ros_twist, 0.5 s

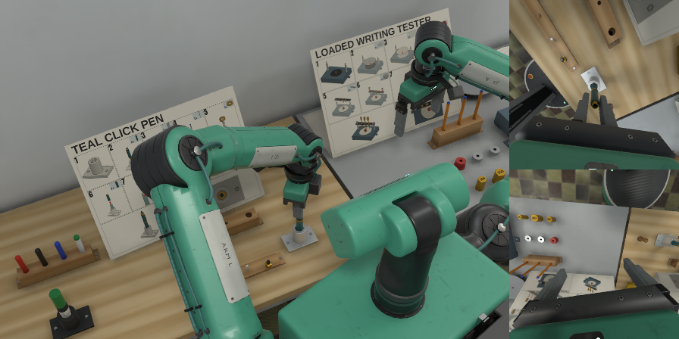R 388 -452 1070, 0 0 -100, 0 100 0, 110. L 438 -140 946, 1 0 -100, 57 -82 0, 20. Camera -212 424 2035, 55 -38 -74, -61 -79 -5

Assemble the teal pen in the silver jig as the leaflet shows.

right_twist: {linear: {x: 0.000, y: 0.000, z: 0.000}, angular: {x: 0.00, y: 0.00, z: 0.00}}
right_gripper: {position: 0.110}
left_twist: {linear: {x: 0.000, y: 0.001, z: 0.000}, angular: {x: 0.00, y: 0.00, z: 0.16}}
left_gripper: {position: 0.014}
